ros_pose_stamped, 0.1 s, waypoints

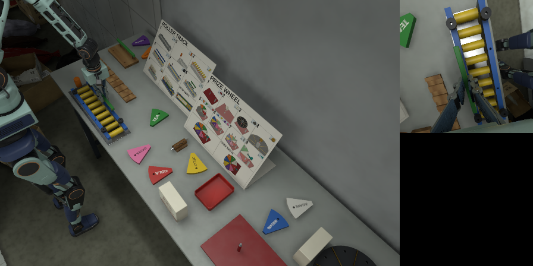R 397 -80 95, 0 0 -100, -100 -1 0, 10. Base. Camera 97 -1167 1223, 38 46 -80, 78 -62 1
pose: {position: {x: 0.3972, y: -0.0799, z: 0.0952}, orientation: {x: 0.709, y: -0.705, z: 0.000, w: 0.000}}
gripper: {position: 0.0105}
base: {forward: 0.0000, left: 0.0000, turn_left: 0.000}

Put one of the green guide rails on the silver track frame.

pose: {position: {x: 0.3972, y: -0.0799, z: 0.0923}, orientation: {x: 0.710, y: -0.705, z: 0.002, w: -0.001}}
gripper: {position: 0.0003}
base: {forward: 0.0000, left: -0.0003, turn_left: 0.000}
